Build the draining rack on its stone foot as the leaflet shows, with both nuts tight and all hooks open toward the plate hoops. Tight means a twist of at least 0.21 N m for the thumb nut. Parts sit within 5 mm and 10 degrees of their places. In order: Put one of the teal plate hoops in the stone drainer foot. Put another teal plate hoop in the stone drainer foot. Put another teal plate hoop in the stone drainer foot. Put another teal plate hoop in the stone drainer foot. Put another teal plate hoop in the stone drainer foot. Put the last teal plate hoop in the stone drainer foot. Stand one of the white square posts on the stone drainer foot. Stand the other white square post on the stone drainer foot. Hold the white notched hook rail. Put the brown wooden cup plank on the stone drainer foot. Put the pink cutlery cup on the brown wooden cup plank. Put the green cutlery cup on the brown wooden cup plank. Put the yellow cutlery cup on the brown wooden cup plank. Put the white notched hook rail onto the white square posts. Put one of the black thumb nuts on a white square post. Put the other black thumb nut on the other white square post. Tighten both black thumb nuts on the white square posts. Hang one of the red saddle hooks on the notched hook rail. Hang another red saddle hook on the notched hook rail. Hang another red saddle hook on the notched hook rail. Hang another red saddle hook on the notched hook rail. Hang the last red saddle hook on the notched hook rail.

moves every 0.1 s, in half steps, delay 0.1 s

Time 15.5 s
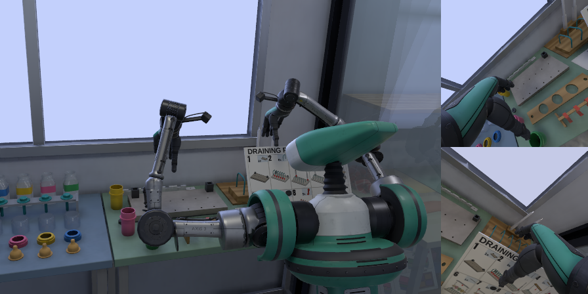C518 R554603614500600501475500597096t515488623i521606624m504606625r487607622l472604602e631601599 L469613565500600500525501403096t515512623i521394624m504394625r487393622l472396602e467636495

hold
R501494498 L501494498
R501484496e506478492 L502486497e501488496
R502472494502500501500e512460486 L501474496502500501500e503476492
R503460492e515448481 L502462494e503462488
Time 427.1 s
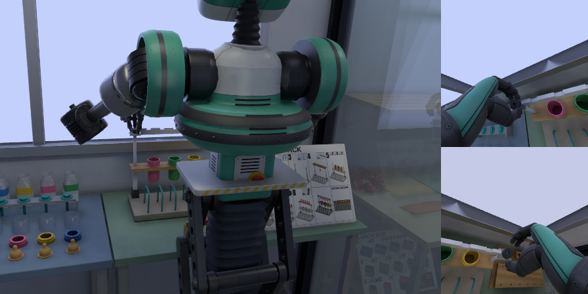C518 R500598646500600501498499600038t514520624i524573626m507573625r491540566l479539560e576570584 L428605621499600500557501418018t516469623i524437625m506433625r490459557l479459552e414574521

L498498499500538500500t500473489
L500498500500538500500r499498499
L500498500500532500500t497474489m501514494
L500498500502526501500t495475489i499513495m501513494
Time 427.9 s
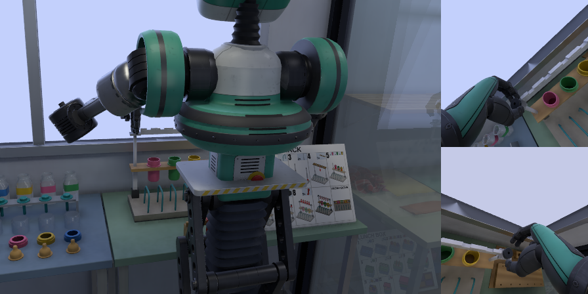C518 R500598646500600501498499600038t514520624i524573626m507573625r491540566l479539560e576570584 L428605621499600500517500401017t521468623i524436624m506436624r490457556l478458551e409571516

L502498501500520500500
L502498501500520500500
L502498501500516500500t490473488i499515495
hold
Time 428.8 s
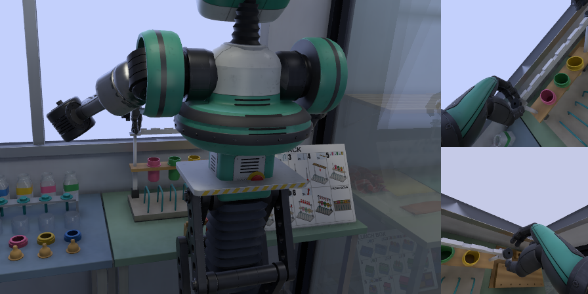C518 R500597646500600501498499600038t514520624i524573626m507573625r491540566l479539560e576570584 L428605621499600500502500400018t523468623i523434625m505436624r490457556l478458551e409571515

L502498501500464500500t499502500i500498500m500498500
L502500501498430499500t499502500i500497500m500498500
L500500500498410499500t500503500i500496500m500497500e531512531
L500500500500412500500t497506500i500496500m501495500r500502504l500502504
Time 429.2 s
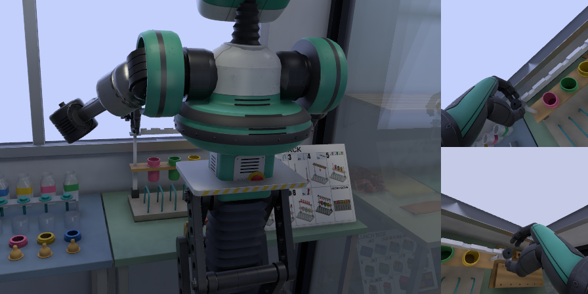C518 R500597646500600501498499600038t514520624i524573626m507573625r491540566l479539560e576570584 L428605621500600500527500404023t522471624i523432625m505433625r490457556l478458551e411572517

L500498500499444502500t495506500r500501504l500501503
L501500498499478502500t493499501i500501501m501502501r500502509l501502508
Lt495493501i500508501m501509501
Lt498498500i500503500m500502500
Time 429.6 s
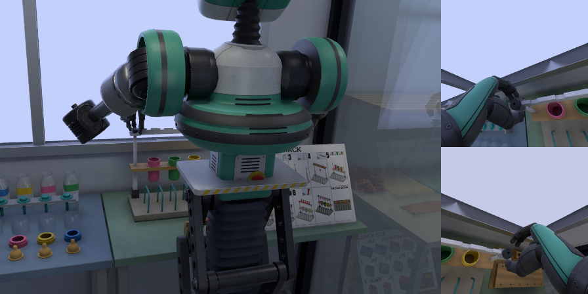C518 R501598646500600501498499600038t514520624i524573626m507573625r491540566l479539560e576570584 L428605621499600500564501423030t516475624i524430626m506431625r490460563l479461557e416574523

L498500499t500491498i500505499m500504498r500500501l501500500
Lt502480493i499508497m499509495r500500497l500500497
L500500500t502475491i499511496m499512495l501500497
Lt502481494i499507498m499511496r500500497l501500497
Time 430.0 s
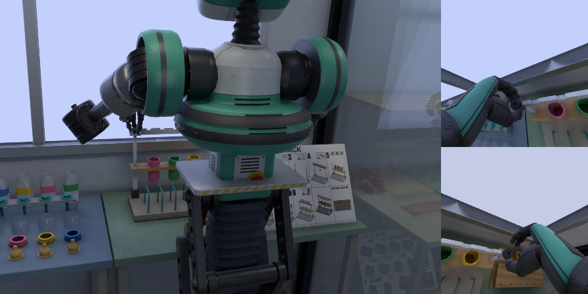C518 R500598646500600501498499600038t514520624i524573626m507573625r491540566l479539560e576570584 L428605621499600500564501423021t515470623i524435625m506432625r490460564l479461558e416574523

Lt503478492i499508497m499514494r500500497l501499497
Lt503475491i498510497m500515494
Lt504472488i498512496m499517492r500499497l500500498
Lt504469487i498513496m499518492r500499497l500500498
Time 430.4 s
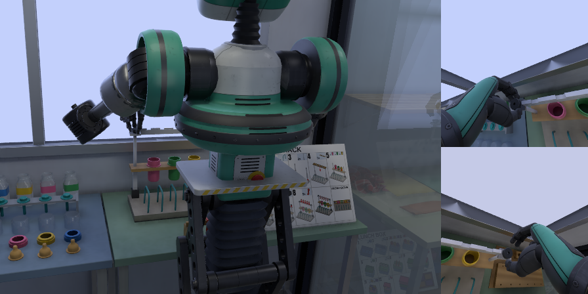C518 R500597646500600501498499600038t514520624i524573626m507573625r491540566l479539560e576570584 L428605621499600500564501423020t515470623i523436624m507432625r490460560l479460554e416574523

Lt504468486i498515495m499520491l500500498
L498500499500502500500m499521491r500499498l500499498
L499498498500514500500
L499498498500528500500
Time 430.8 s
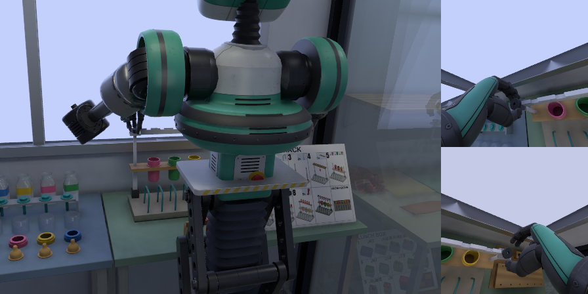C518 R501598646500600501498499600038t514520624i524573626m507573625r491540566l479539560e576570584 L428605621499600501560501420019t515469623i523437624m506433625r490459557l478460552e415574522

L498498499500536500500r500499499l500499499
L500498500500538500500t503469487m500518492
L500498500501538498500
L502498501501538498500t498472489i498513496m500513494r499499499
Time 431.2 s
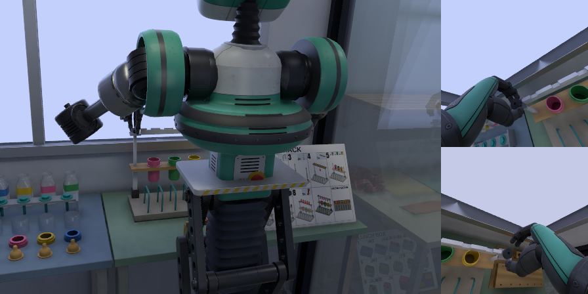C518 R500597646500600501498499600038t514520624i524573626m507573625r491540566l479539560e576570584 L428605621499600500540501409018t520469624i523436625m506436625r490458556l478459551e412573519

L502498501500530500500
L502498501500524500500t494472488i499515495
L504498501500520500500t493473489i499515495
L504498501500520500500t492474489
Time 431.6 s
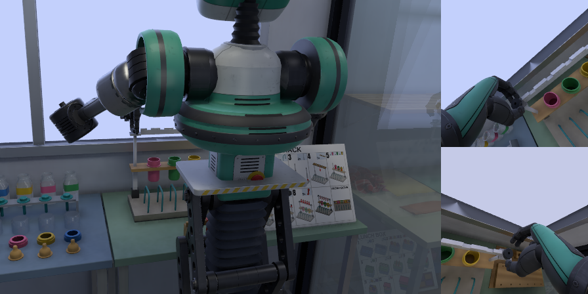C518 R500598646500600501498499600038t514520624i524573626m507573625r491540566l479539560e576570584 L428605621499600500519500402017t521468623i524437625m505436625r489457556l478458551e410571516

L500498500500520500500t492475490i498512496
L500498500501520498500
L501498498501520498500t491475490m501512495
L501498498502518501500t490475490i499512496m501511495
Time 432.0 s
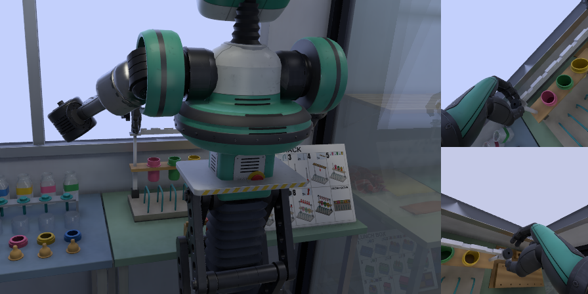C518 R500598646500600501498499600038t514520624i524573626m507573625r491540566l479539560e576570584 L428605621500600500506500400017t522468623i523436625m505437624r489457556l478458551e409571516

L502498501502512501500t488476490
L502498501500506500500t487476490
Lt486476490
hold
Lt494482494i499510497m500508497
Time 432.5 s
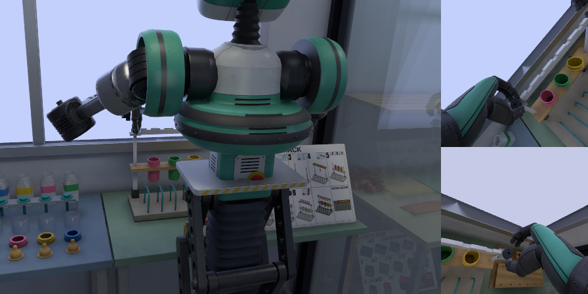C518 R500598646500600501498499600038t514520624i524573626m507573625r491540566l479539560e576570584 L428605621499600501502501400017t522469624i523435625m505437624r489457556l478458551e409570515

Lt496494498i500503499m500503499
L502498499498502499500t500501500i500499500m500499500
L502498499498500499500i500498500
L501500498500494500500t499502500i500497500m500498500
L501500498500462500500t499502500i500497500m500498500
L500500500500428500500t498507500i500494500m500494500r500501501l500501501e516510517
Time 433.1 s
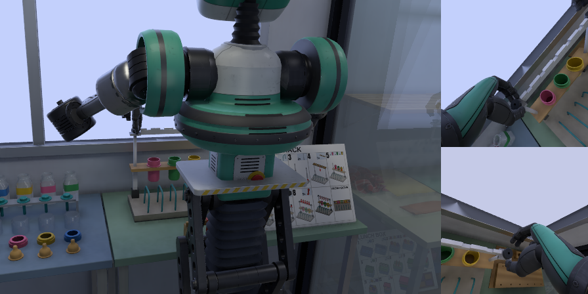C518 R500598646500600501498499600038t514520624i524573626m507573625r491540566l479539560e576570584 L428605621499600500503500400021t523471624i523434625m505435625r489457556l478458551e409571516

L500500500500410500500t495507500i500496500m501494500r500501502
L500498500500412500500t494505500r500502506l501502505
L500500500499444502500m501499500r500501504l501501504
L500500500499478502500t496498500i501502500m501502500r500501508l501501507
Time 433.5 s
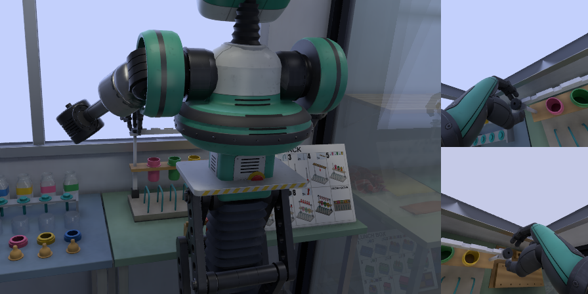C518 R500597646500600501498499600038t514520624i524573626m507573625r491540566l479539560e576570584 L428605621500600501557500418034t519477624i523429625m506428625r490459558l478460553e414573521

Lt498492500i501507500m500508500
L499500498498500499500t499497500i500503500m500502500
Lt501491498i499503499m500503499r500500499l501500500
L500500500t502480494i499508497m500508496r500500497l500500497
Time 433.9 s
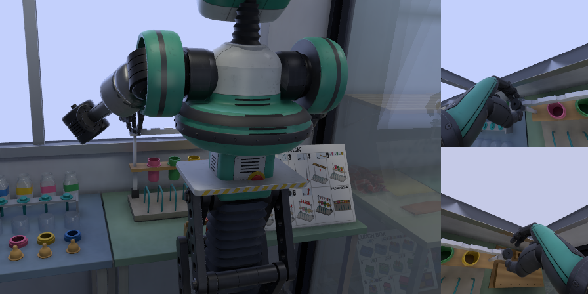C518 R500597646500600501498499600038t514520624i524573626m507573625r491540566l479539560e576570584 L428605621500600500564500423025t515473624i524433625m506432625r490460566l479461560e416574523

Lt503472490i498513496m499514495l501500497
Lt503473490i498513496m499515494r500500497l501500497
Lt504471488i498514496m499517493r500500497l501499497
Lm499518493
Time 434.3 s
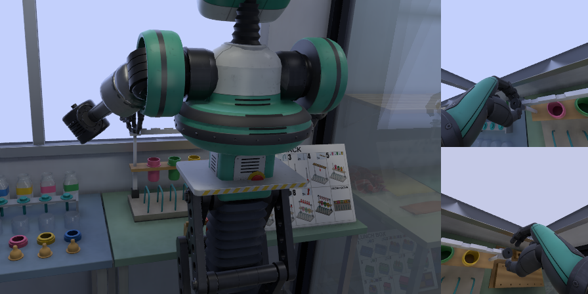C518 R500598646500600501498499600038t514520624i524573626m507573625r491540566l479539560e576570584 L428605621500600500564500423021t515469623i523435624m506432625r490460563l479461557e416574523

Lt505469487i498516495m499520492r500499497l500500498
L498498499500500500500l500500498
hold
L500500500500500500500t505468486r500499497l500499498
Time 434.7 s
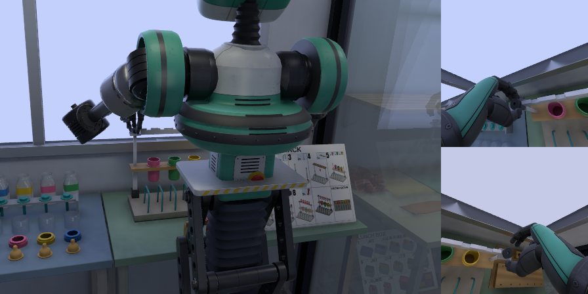C518 R500598646500600501498499600038t514520624i524573626m507573625r491540566l479539560e576570584 L428605621499600500563501423020t514469623i523436624m507433625r490459559l479460553e416574523

L501500498500514500500
L501498498500528500500
L498498499500536500500
L500498500500538500500m499517492r500499499l500499499
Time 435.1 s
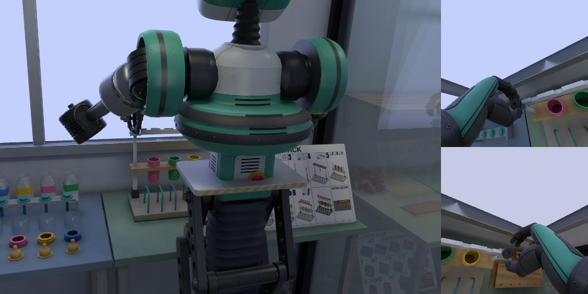C518 R500597646500600501498499600038t514520624i524573626m507573625r491540566l479539560e576570584 L428605621499600500549500413019t517469623i523435625m506435625r490459557l478459552e413573520

L500498500501538498500
L502498501501536498500t499469487m499514494r500498499
L502498501502530501500
L502498501502524501500t496470487i499516495
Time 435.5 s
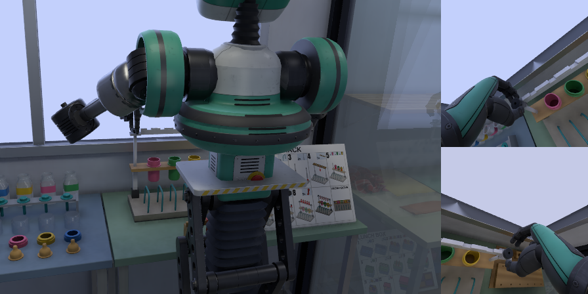C518 R500597646500600501498499600038t514520624i524573626m507573625r491540566l479539560e576570584 L428605621499600500528500404018t521469624i522435625m505437624r490457556l478458551e411572517

L504498499500520500500t494471488m501512495
L504498501500520500500t493472488m501511495
L504498501500520500500t492473488i499516495
L502498501500520500500t491474489i499514495
